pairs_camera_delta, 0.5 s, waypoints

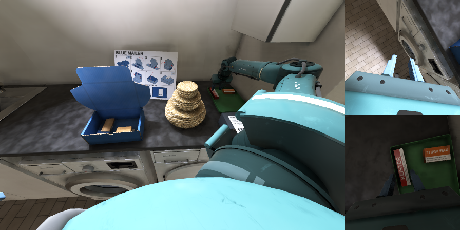R 298 -180 781, 4 38 92, 100 -9 -1, 41. L -465 222 284, -32 45 83, 66 -53 54, 33. Base. Head -43 44. Camera 482, 0 -72 -69

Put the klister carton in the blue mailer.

R: position x=+15 y=+37 z=+30 rotation rx=-0.5 ry=+0.3 rz=+0.3 | base forward=+0 left=+0 turn_left=+0.0
